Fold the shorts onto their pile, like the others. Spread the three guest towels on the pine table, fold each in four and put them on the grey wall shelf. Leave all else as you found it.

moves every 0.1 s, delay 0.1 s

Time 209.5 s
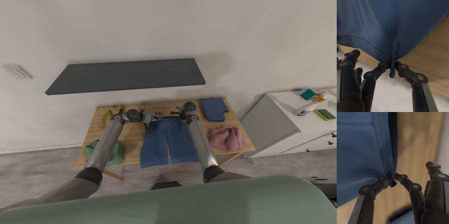C553 R525678375488591539491460591000t500490646i523578645m500506648r477587642e552634264 L470677368531583547408538494000t500511645i523422645m500494648r477421645e425629259 E494552

R499503520 L498503521
R499503520 L498503521502500501500
R499503520501500501500 L497504520
R499503520 L497505520501499501500
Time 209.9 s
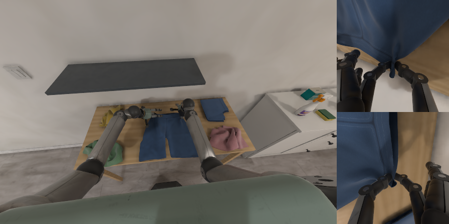C553 R524680385488591540491459591000t500490646i523578645m500506648r477587642e550632271 L469679377530582549407537495000t500511645i523422645m500494648r477421645e425626266 E494552

R499503519501500500500 L497504520502499501500
R499503519 L498504519
R499503518501500500500 L498505518501499501500
R500503515 L498504516501499501500
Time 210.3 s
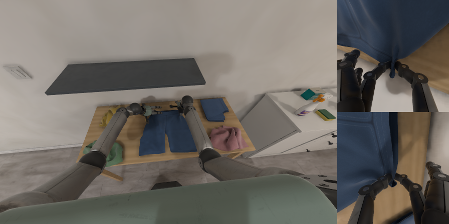C553 R523682394488590541491458590000t500490646i523578645m500506648r477587642e549627280 L468682386529581551407536495000t500511645i523422645m500494648r477421645e427622273 E494552

R500502511501500500500 L498503511
R500501507 L499501506
L499500502
hold
